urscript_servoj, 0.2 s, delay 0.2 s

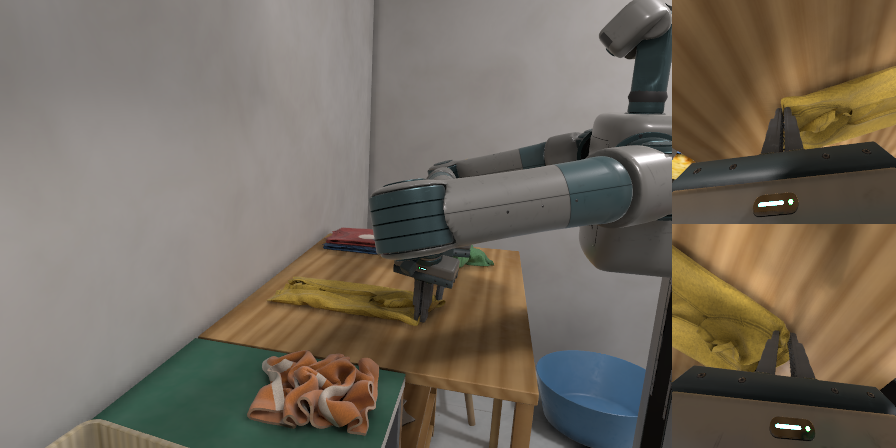R joints 74 27 -90 129 -113 92 -10, 442 -61 775, 10 3 -99, -92 -37 -10, 18. L joints 85 38 -105 130 -111 59 -4, 454 61 781, 7 -34 -94, 98 -15 13, 4. Torso joints 623. Base. Camera 334 1135 1254, 28 -93 -24, -96 -29 1
servoj([1.2833, 0.4752, -1.5792, 2.2542, -1.9635, 1.6103, -0.1810]) # right
rq_move(219) # right
servoj([1.4872, 0.6613, -1.8379, 2.2701, -1.9432, 1.0351, -0.0622]) # left
rq_move(248) # left
set_torso([0.623])
set_base([0.000, 0.000, 0.0000])

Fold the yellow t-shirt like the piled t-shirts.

servoj([1.2825, 0.4711, -1.5788, 2.2318, -1.9636, 1.6030, -0.1977]) # right
rq_move(246) # right
servoj([1.4868, 0.6613, -1.8378, 2.2686, -1.9420, 1.0343, -0.0627]) # left
rq_move(255) # left
